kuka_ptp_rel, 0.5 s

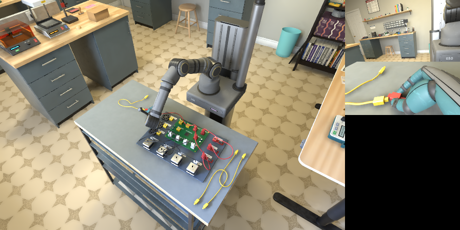R joints 18 58 21 73 -55 106 -143, 441 -189 870, -4 -80 -60, -100 5 0, 3, tips 14 27 104, 13 49 105, 6 37 59. Torso joints 506. Base. Camera 1011 498 1758, -51 -45 -73, -61 79 -5

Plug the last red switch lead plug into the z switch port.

PTP_REL {A1 -0.73, A2 -5.56, A3 1.10, A4 2.19, A5 1.80, A6 3.36, A7 -1.02}
GRIP(0.0)
SET_thumb({thumb_x 0.2, thumb_y -6.8, thumb_z 3.4})
SET_index({index_x -0.9, index_y 5.7, index_z 3.5})
SET_middle({middle_x 0.0, middle_y 0.1, middle_z -3.1})
